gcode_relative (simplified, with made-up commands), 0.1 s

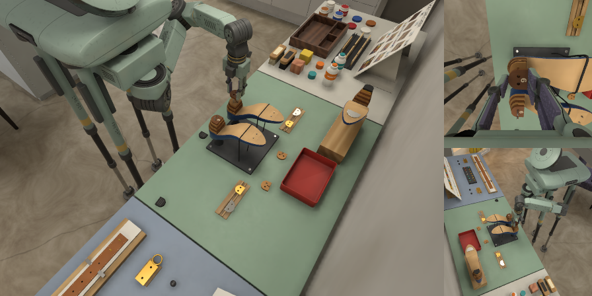R 440 220 997, 0 0 -100, 100 0 0, 36. Base. Camera 856 -452 1732, -34 47 -82, 82 58 0

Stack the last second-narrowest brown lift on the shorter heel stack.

G91 G1 X0.1 Y-0.1 Z-2.0 A0.0 B0.0 C0.0 S28.2
